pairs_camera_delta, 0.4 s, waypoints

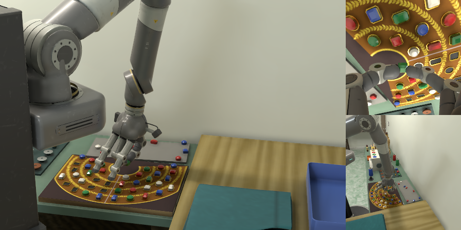R -147 150 1831, -16 90 41, -53 27 -80, 10, tips 0 -19 158, 30 118 162, 0 15 160, -30 118 163. Base. Camera 892, 2 -93 -37

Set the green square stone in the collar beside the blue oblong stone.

position x=-47 y=+30 z=-78 rotation rx=-0.2 ry=-19.4 rz=-7.4 grip=-3 thumb thumb_x=+0 thumb_y=+0 thumb_z=-1 index index_x=+0 index_y=+1 index_z=+0 middle middle_x=+0 middle_y=-2 middle_z=-1 ring ring_x=+0 ring_y=+0 ring_z=-1 | base forward=+0 left=+0 turn_left=+0.0
